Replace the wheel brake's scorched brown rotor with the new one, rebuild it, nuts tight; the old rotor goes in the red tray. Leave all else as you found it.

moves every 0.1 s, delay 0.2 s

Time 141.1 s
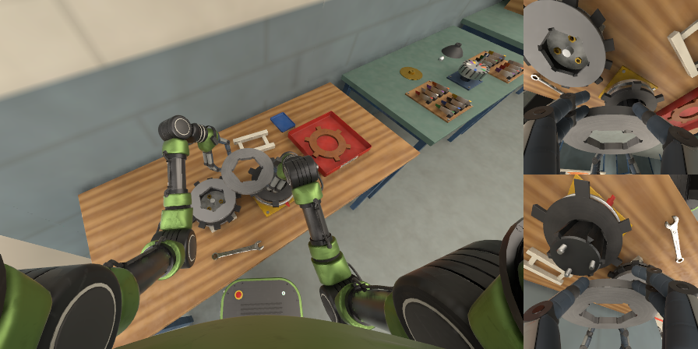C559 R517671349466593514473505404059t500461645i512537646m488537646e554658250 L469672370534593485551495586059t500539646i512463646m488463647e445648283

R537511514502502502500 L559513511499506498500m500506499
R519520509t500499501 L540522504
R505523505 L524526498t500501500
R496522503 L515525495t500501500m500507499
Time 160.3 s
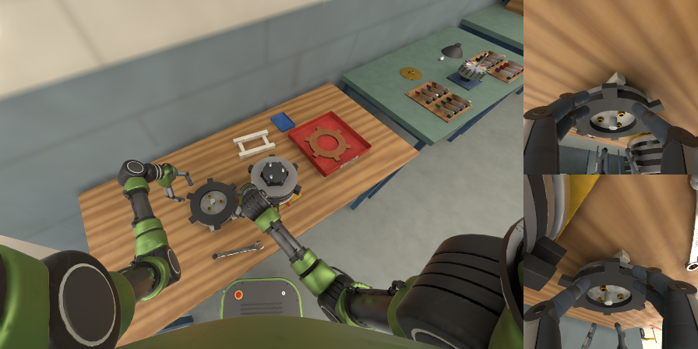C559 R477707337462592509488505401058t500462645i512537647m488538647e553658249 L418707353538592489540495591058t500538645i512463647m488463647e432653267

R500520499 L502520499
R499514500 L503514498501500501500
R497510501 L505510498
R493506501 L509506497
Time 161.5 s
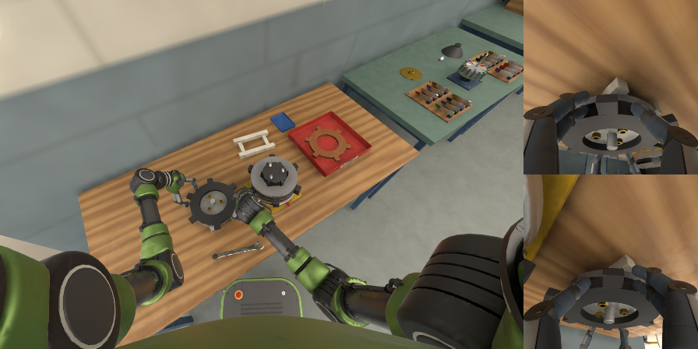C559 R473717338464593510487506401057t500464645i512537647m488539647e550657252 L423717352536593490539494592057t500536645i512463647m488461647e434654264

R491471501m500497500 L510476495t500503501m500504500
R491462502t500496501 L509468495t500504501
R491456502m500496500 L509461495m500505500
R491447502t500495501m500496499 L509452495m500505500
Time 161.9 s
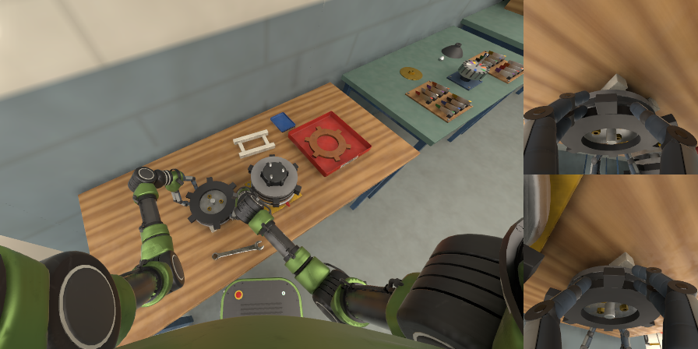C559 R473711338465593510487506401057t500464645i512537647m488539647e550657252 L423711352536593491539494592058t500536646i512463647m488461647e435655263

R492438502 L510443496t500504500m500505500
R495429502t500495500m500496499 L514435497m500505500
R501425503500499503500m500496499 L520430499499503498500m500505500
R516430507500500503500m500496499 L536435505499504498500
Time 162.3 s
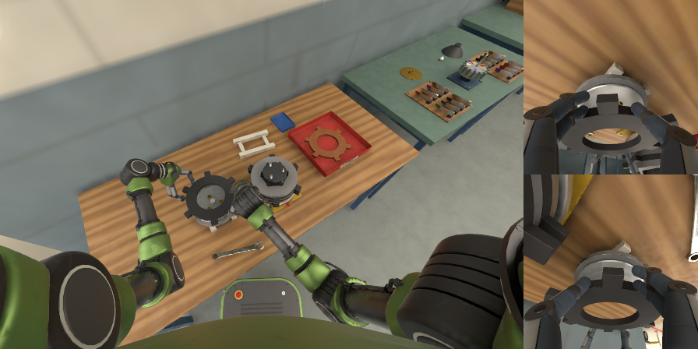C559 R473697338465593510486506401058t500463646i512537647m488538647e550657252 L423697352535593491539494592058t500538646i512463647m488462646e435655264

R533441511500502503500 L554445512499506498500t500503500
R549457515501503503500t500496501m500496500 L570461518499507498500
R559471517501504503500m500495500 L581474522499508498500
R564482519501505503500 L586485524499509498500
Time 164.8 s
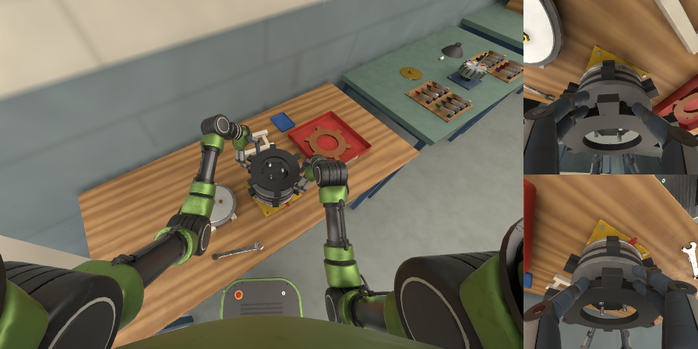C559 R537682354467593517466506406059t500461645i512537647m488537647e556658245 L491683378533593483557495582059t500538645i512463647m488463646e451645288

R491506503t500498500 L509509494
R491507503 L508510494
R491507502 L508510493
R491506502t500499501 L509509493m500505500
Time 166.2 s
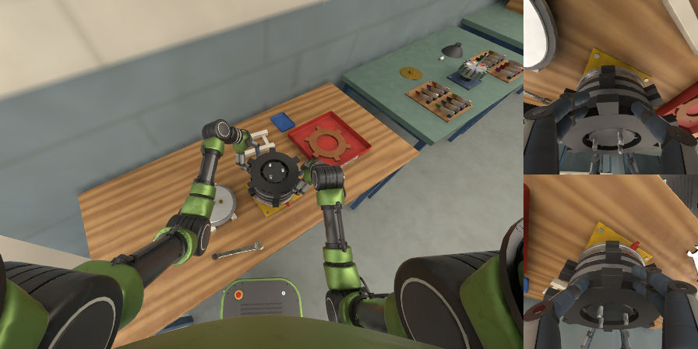C559 R537688354468593517466506406059t500461646i512538647m488537646e556658244 L491688378534593483557495582059t500538646i512462647m488462647e451645288

R491503503502498503500m500497500 L509505493500502498500t500504500
R491508503 L509510494m500503500
R491510503t500496501m500498500 L509513494t500504500
R491510503 L509513494m500502500
R492508502m500499500 L508510494t500505500
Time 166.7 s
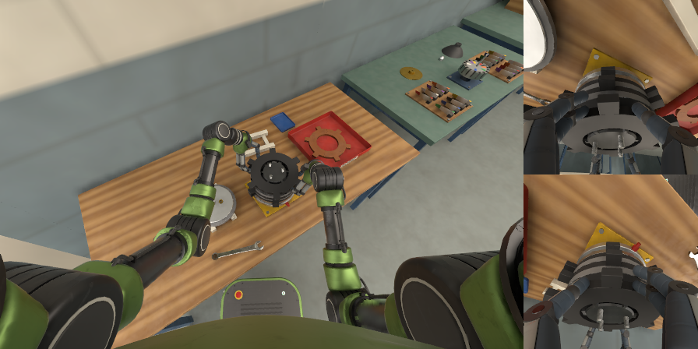C559 R537691354468593518466506406060t500461645i512539647m488537647e556658243 L491691378534593483557494582060t500539646i512461647m488463647e451646287

R496505500 L504506496
R502502497t500495500 L498502498m500501500
R507499494m500501500 L493501501t500505500
R512496492 L488498504m500500501
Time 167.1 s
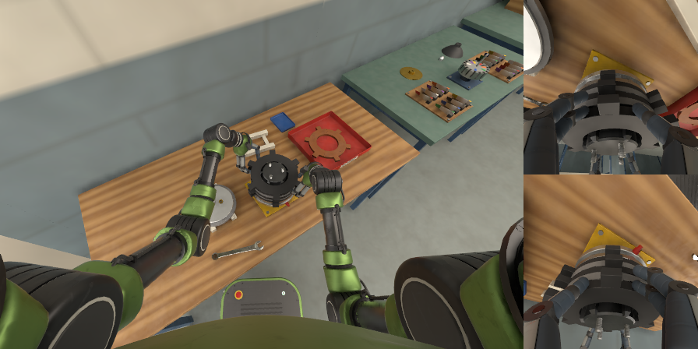C559 R537693354467593518466506406061t500459646i512539647m488537647e556658242 L491693379534592482557494582061t500540645i512461647m488463646e451645288

R511491492500499500500t500499500 L488493505t500501500m500499501
R507485495t500502500m500502500 L492487503t500498500m500498500
R502474497t500503500 L497479500t500497500
R498465498 L496473498t500497500
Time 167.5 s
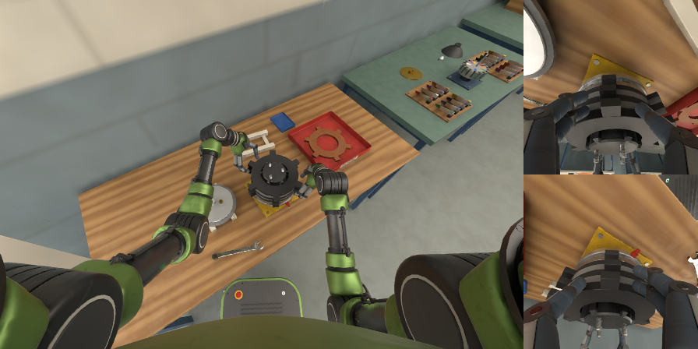C559 R540690352466592518467506406064t500457646i512539647m488538647e556658241 L488691380535592482558494581064t500543645i512461647m488462647e450645289

R486458494 L485480494m500499500
R469459489500499500500t500501500 L469492489
R447471483500498500500 L452508482500499500500
R431486478500497500500 L441517478500498500500
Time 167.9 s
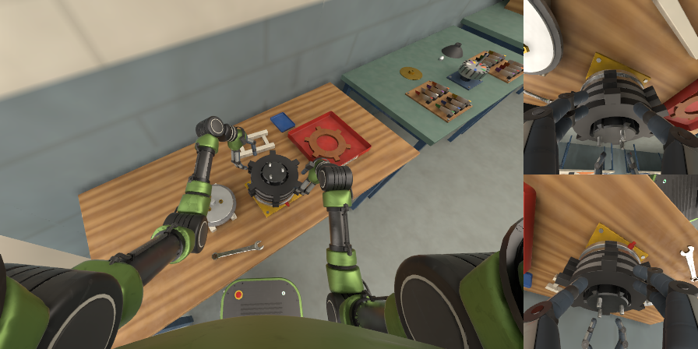C559 R537680351466592518468507406063t500459646i512539647m488539647e555658243 L484686379535592482558494581062t500541645i512461647m488461647e448645288

R420497475500497501500 L435523476
R417503473500497501500 L432524475500498500500
R416507473500497501500 L432525476500498500500
R418513474500497501500 L432525475500498501500
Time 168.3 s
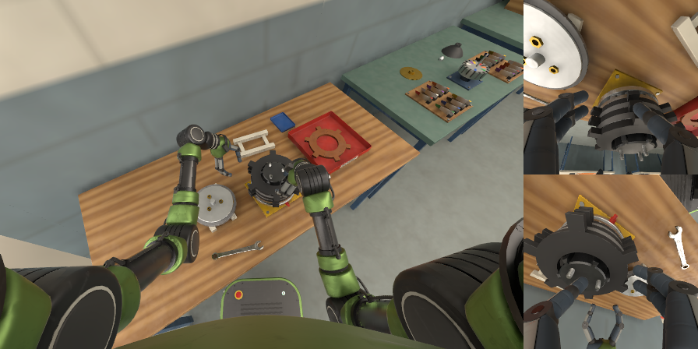C559 R511677343465592517471507405063t500459646i512539647m488539647e557658243 L462693371536592483556493582062t500540645i512461647m488461647e442649281

R421523475500497501500 L432526475500498501500
R426534476500497501500 L432525475500498501500
R438550480 L434525476499498501500
R453562484500498501500 L437523477499498501500
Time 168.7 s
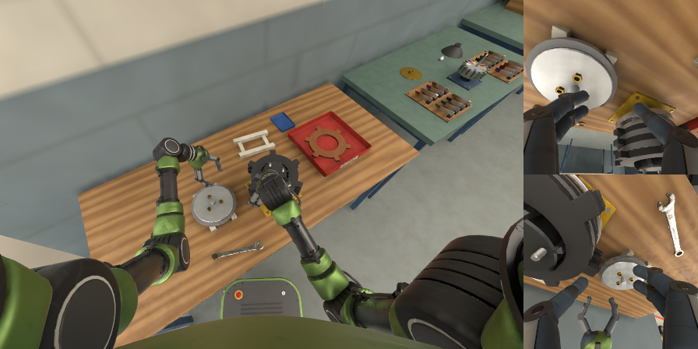C559 R486684336465592516473507404063t500459646i512539647m488539647e555658246 L441701364536592484554493584062t500540645i512461647m488461647e436651275

R471566490 L445521480
R485562494 L455518483500498500500
R495548497 L469515488
R499534498 L482513492
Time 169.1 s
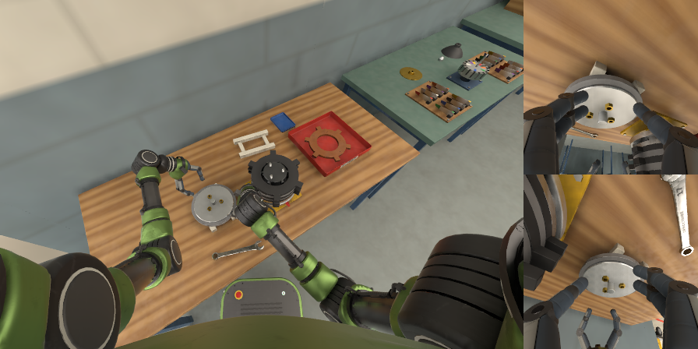C559 R476705333464592515475506403062t500459646i512539647m488539647e554658247 L423708358536592484553494585062t500540645i512461647m488461647e431651273

R501518498 L492508496500500501500
hold
R501502499
hold
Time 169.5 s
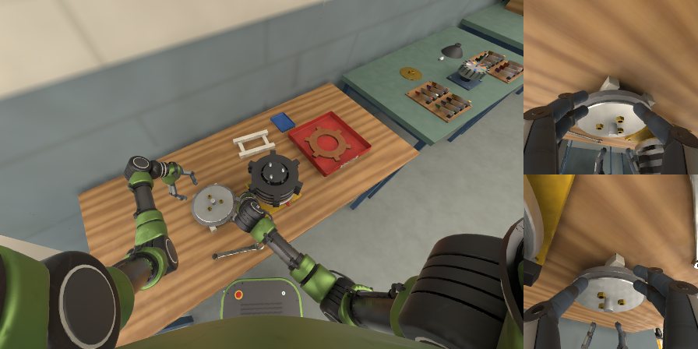C559 R476711332464592515475506403062t500459646i512539647m488539647e554658247 L420711356536592484552494585062t500540645i512461647m488461647e430651273

hold
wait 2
R501504499 L501504499
R500509499499499500500t500504500i500497500m500497500 L500509499t500496500i500503500m500503500
R499518500t500503500i500498500m500498500 L500518498t500498500i500502500m500502500
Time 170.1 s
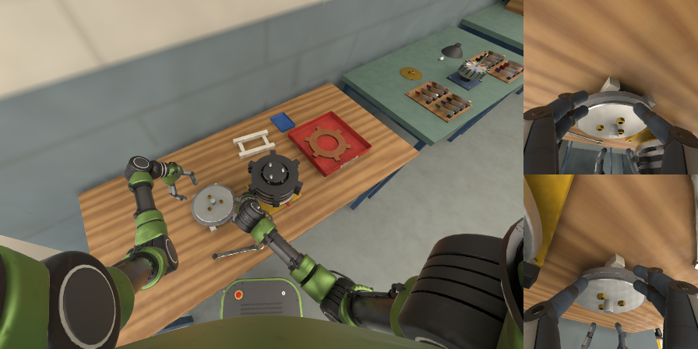C559 R476712332464592515475506403062t500459646i512539647m488539647e554658247 L420712356535592484552494585062t500540645i512461647m488461647e430651273

R499523500t500505499i500496499m500496499 L500524498t500495500i500504500m500504500
R499523500t500500499i500499500m500499500 L500524499t500499500i500501500m500501500
R500520499t500499500 L500520499t500501500
R499514500 L502514499t500502500m500499500
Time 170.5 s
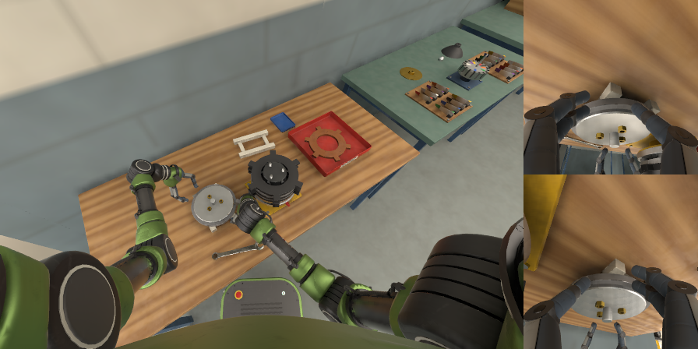C559 R475718333464592514476505403055t500464645i512536646m488536646e553658248 L420718356536592484552495585055t500537646i512464647m488464647e429650274

R497510500m500501500 L505510497t500501500
R493505502 L509506496
R490502504 L512503495
R488498505 L513501494
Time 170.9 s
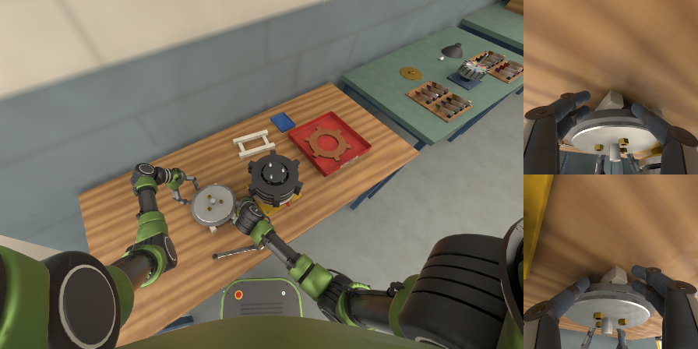C559 R474722333464592514476505403058t500462645i512537647m488537646e552658249 L421722355536592484552494585057t500538645i512464647m488463647e429650274

R488497505 L514501494
R490496504 L512501494
R491495503 L511501495
R491492503 L510498494
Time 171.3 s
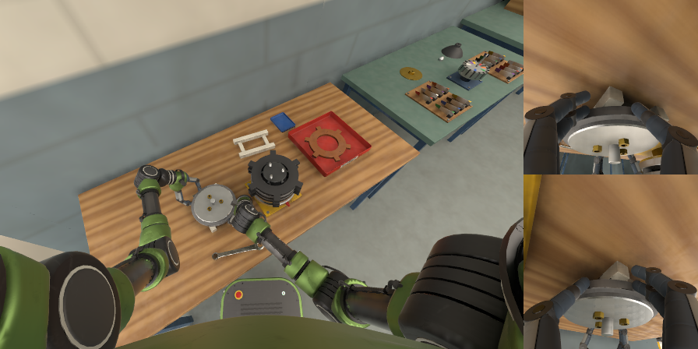C559 R472722334465593514474505403058t500463645i512537647m488538646e550657251 L423723355535593485551494586057t500537645i512464647m488462647e431652272

R491488502 L510494494
R491481502 L509487494t500503501
R491474502m500497501 L509480494
R492462503m500496500 L509468494m500504500
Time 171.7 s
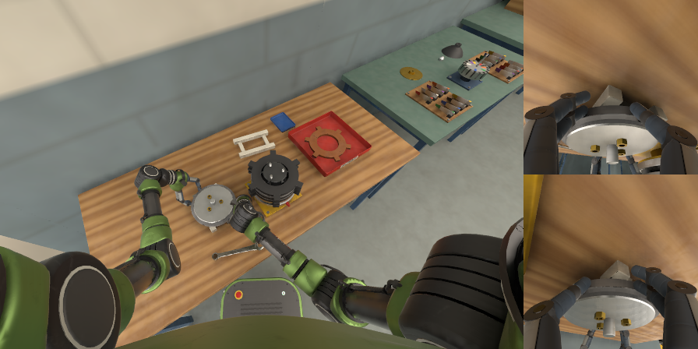C559 R472720334466593514474505404059t500463645i512537647m488540647e550657251 L424721354534593486551494586057t500536645i512464647m488460647e432652270

R492450503t500498501m500495500 L509455494t500505500m500505499
R492435503m500494500 L509441495m500506499
R492424503m500493500 L509431495t500505500m500506499
R494418504m500493499 L511424496m500506500
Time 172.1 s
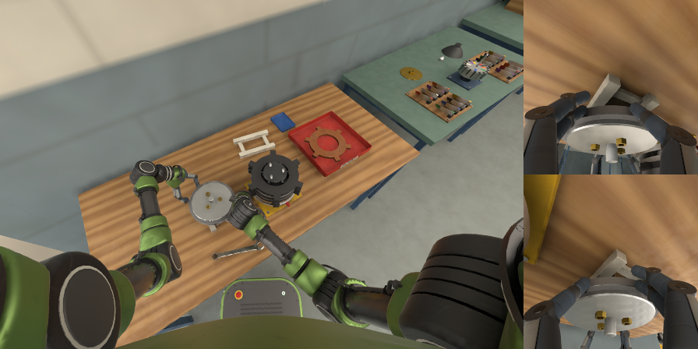C559 R472706334466593514474505404059t500462646i512537647m488540647e550658251 L424707354534593486551494586058t500537645i512464647m488461647e433653269

R499417505m500493499 L516423497t500505501m500506500
R512422509m500492499 L530427501m500507500
R526430513501499503500t500499500 L545435506498503498500
R542444517m500491499 L561448512m500506499
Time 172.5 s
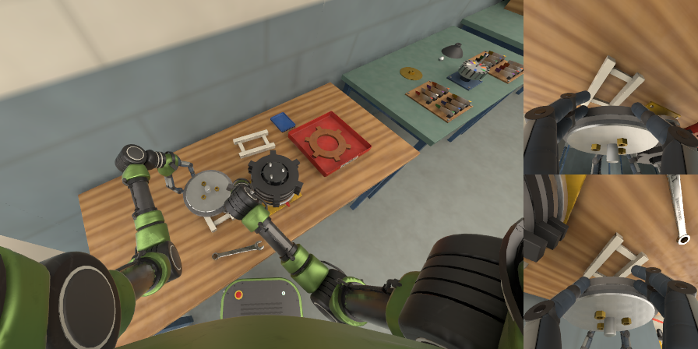C559 R475683335467593514474505404059t500462646i512537647m488540647e549657253 L427683356534593486551494586058t500538646i512464647m488462647e433652270

R553458521502500503500 L573462516498504498500m500506499
R561473523502500503500m500490499 L581476519499504498500m500506499
R565483524502501503500 L585486520499505498500t500503500
R567492524 L587495520
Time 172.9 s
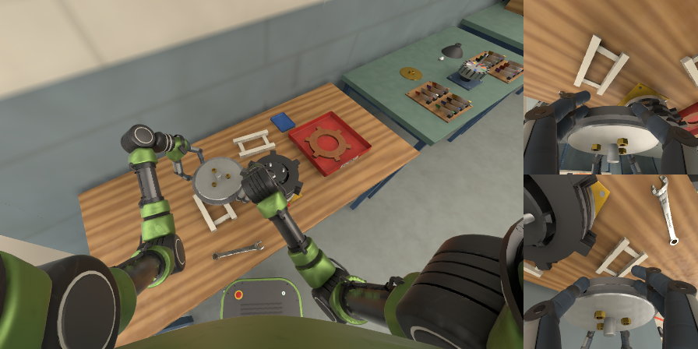C559 R493672341466593514472504404060t500461646i512537647m488539647e551657252 L445672362534593485553494585059t500539646i512464647m488462647e436651276

R567496524502501502500t500500499m500489498 L587499521499505498500m500506499
R567499525 L587502521
R566500525503501502500 L586502520499505498500t500502501
R563500524m500494499 L583503519m500506499
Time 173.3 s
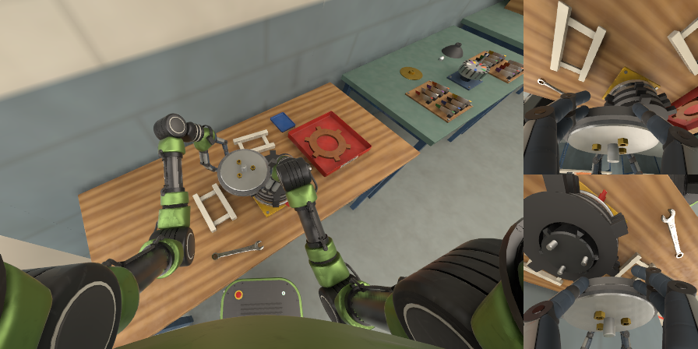C559 R513672347467593514470504405060t500460645i512537647m488538647e554658250 L466672370533593484555495584059t500539645i512464647m488463646e443649282

R557502521503501502500t500505500i500497500m500495500 L576504516499504498500t500501501
R540508516t500508499i500494499m500494499 L559511510m500507499
R521514511t500508500i500495499m500493500 L540517503
R505517506t500506500 L523520498
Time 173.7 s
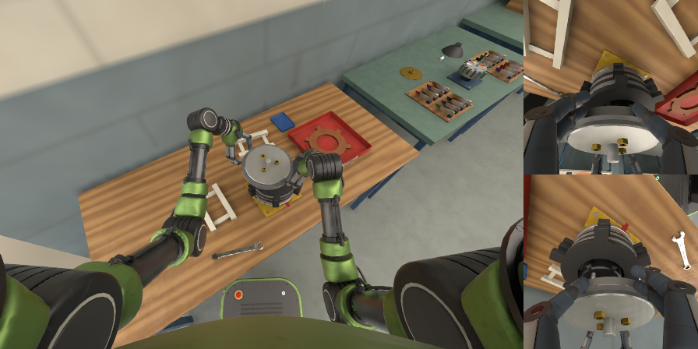C559 R534674353467593515468504405058t500462645i512534647m488540647e555658249 L487674377533593483557495582059t500539646i512464647m488462646e450645288

R496516503t500503500i500501500m500492499 L514518496
Ri500502500m500492499 L510511495t500502500
Rt500501500i500503500 L509505494499502498500m500509500
R492498502t500500501m500493500
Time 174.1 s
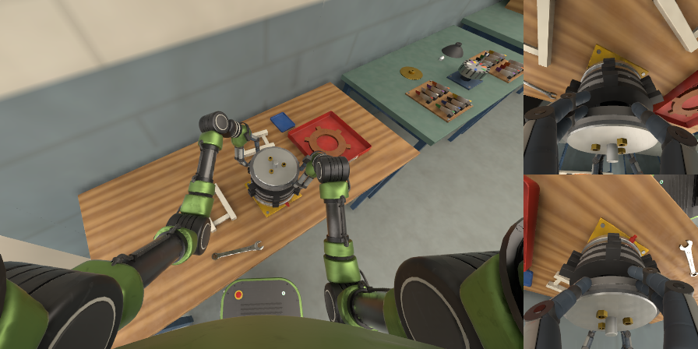C559 R537680355467593516467504406056t500464645i512532646m488542647e555658248 L491680378533593483557495582058t500538646i512464647m488461646e451645288

R492497502i500502501 L510499495
Rt500499501i500502501m500494500 Lm500510499
Rt500499500 Lt500502500
R491496503500497502500 L509500495498501498500
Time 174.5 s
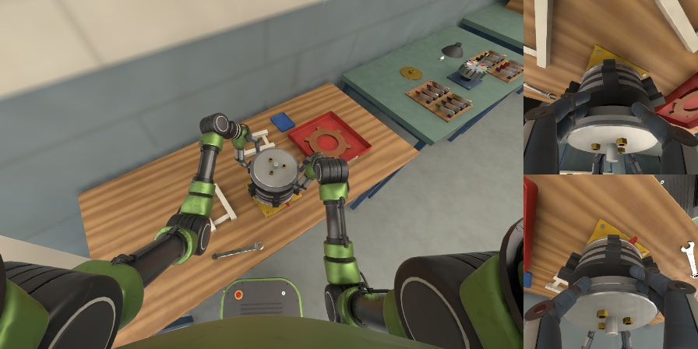C559 R537681354467593516467505406058t500464645i512535647m488542647e555658247 L491681378533593483557495582058t500538646i512464647m488462647e451645288

R491496505498497501500 L508504495495500496500
R491497506497497500500 L508507496494500496500m500511499
R491499506 L508508496495500496500
R491502505499497501500 L508507495m500511498
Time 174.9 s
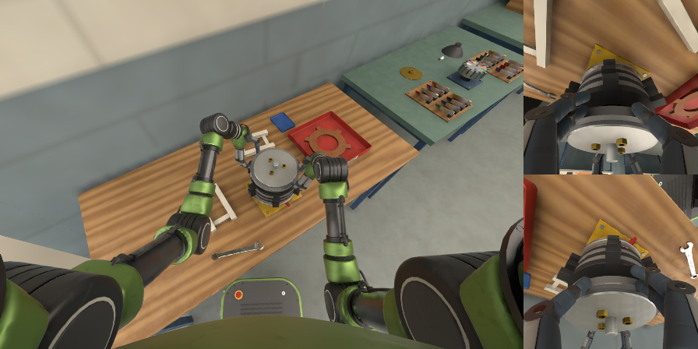C559 R537681355469594512468502405058t500463645i512536647m488541647e555658249 L490683378535592480557497582058t500538645i512464647m488462647e451645289

R491503503 L509506494
R492502502 L509505493m500511498
hold
hold
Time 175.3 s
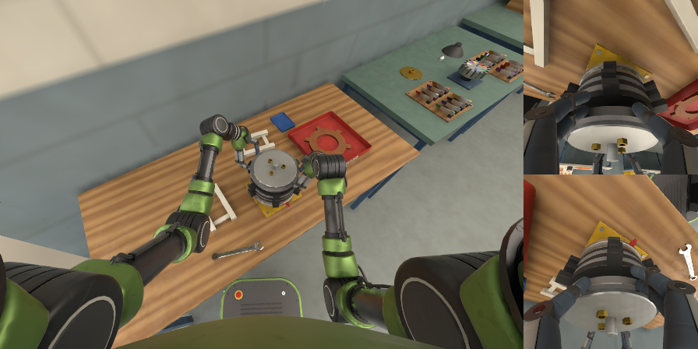C559 R537683355469595511469500405058t500463645i512536647m488541647e555658251 L490685378535591479556497583059t500539645i512464647m488462647e451644289

Lt500500501
Lm500511499
hold
hold
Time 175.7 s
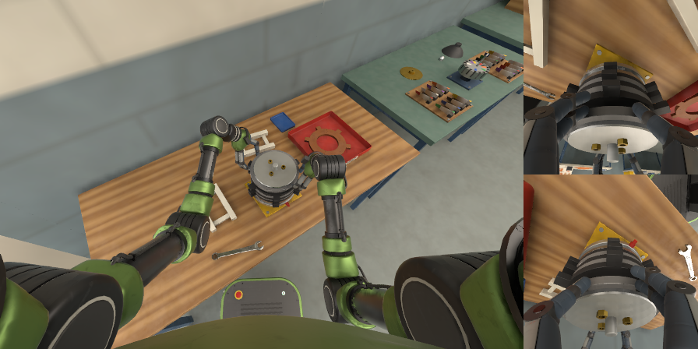C559 R537683355469595510469500405058t500463645i512536647m488541647e555658251 L490686378535591479556497583059t500539646i512464647m488463647e451645289

R491496501
L509497494
R491496500 L509497493
Lm500512498
Lt500499500
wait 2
R492497501 L510499493
